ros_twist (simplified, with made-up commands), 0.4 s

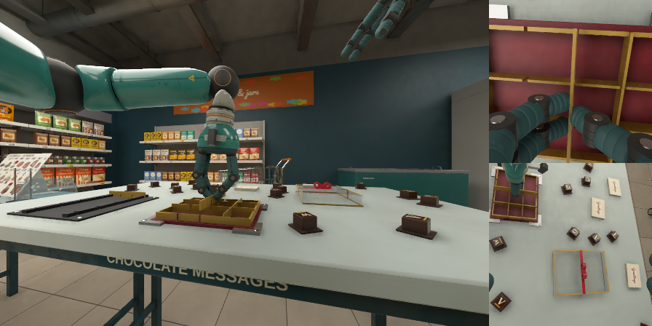R 595 -89 370, 21 58 -79, 93 13 34, 126, tips 0 -75 146, 12 74 147, -12 74 147. L 487 214 44, -1 8 -100, 14 -99 -8, 0, tips 0 7 144, 12 -6 146, -12 -6 146. Base. Head 20 0. Camera 177 31 110, 94 35 0, 35 -94 0

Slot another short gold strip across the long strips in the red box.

right_twist: {linear: {x: 0.000, y: 0.000, z: 0.000}, angular: {x: 0.00, y: 0.00, z: 0.00}}
right_gripper: {position: 0.126}
right_thumb: {thumb_x: 0.000, thumb_y: 0.000, thumb_z: 0.000}
right_index: {index_x: 0.000, index_y: 0.000, index_z: 0.000}
right_middle: {middle_x: 0.000, middle_y: 0.000, middle_z: 0.000}
left_twist: {linear: {x: 0.001, y: 0.003, z: -0.011}, angular: {x: 0.00, y: 0.00, z: 0.00}}
left_gripper: {position: 0.000}
left_thumb: {thumb_x: 0.000, thumb_y: 0.000, thumb_z: 0.000}
left_index: {index_x: 0.000, index_y: 0.000, index_z: 0.000}
left_middle: {middle_x: 0.000, middle_y: 0.000, middle_z: 0.000}
cmd_vel: {linear: {x: 0.000, y: 0.000}, angular: {z: 0.000}}
head: {pan: 0.00, tilt: 0.00}
